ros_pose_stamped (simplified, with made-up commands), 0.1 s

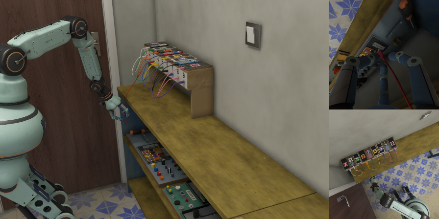R 518 280 652, 51 -1 -86, 86 12 50, 24, tips 0 -20 146, 18 10 146, -18 10 146. Base. Camera -34 -1595 1460, 37 85 -37, 91 -41 -5
pose: {position: {x: 0.5184, y: 0.2797, z: 0.6524}, orientation: {x: 0.641, y: 0.722, z: 0.171, w: 0.198}}
gripper: {position: 0.0243}
thumb: {thumb_x: 0.0000, thumb_y: -0.0200, thumb_z: 0.1465}
index: {index_x: 0.0176, index_y: 0.0098, index_z: 0.1464}
middle: {middle_x: -0.0176, middle_y: 0.0099, middle_z: 0.1463}
base: {forward: 0.0000, left: 0.0000, turn_left: 0.000}

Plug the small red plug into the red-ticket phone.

pose: {position: {x: 0.5197, y: 0.2798, z: 0.6523}, orientation: {x: 0.640, y: 0.722, z: 0.171, w: 0.198}}
gripper: {position: 0.0247}
thumb: {thumb_x: 0.0000, thumb_y: -0.0200, thumb_z: 0.1464}
index: {index_x: 0.0177, index_y: 0.0101, index_z: 0.1462}
middle: {middle_x: -0.0178, middle_y: 0.0105, middle_z: 0.1468}
base: {forward: 0.0001, left: 0.0000, turn_left: 0.000}
